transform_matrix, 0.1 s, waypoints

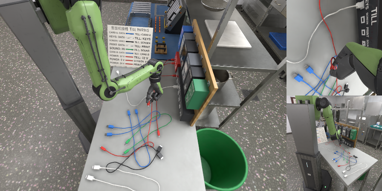R 257 -324 916, -71 -22 -67, 70 -25 -66, 2, tips 14 35 124, 16 58 126, 7 45 62, -10 43 55. Base. Camera -76 -701 1628, 37 48 -79, 81 -58 2
matrix: 0.023 0.704 -0.710 0.257 0.942 -0.252 -0.220 -0.324 -0.334 -0.664 -0.669 0.916; gripper: 0.002; thumb: 0.014 0.035 0.124; index: 0.016 0.058 0.126; middle: 0.007 0.045 0.062; ring: -0.010 0.043 0.055
base: 0.000 0.000 0.000

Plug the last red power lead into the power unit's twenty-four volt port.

matrix: 0.025 0.705 -0.709 0.257 0.944 -0.250 -0.216 -0.324 -0.330 -0.664 -0.671 0.915; gripper: 0.000; thumb: 0.015 0.044 0.121; index: 0.017 0.049 0.122; ring: -0.010 0.042 0.056
base: 0.000 0.000 0.036
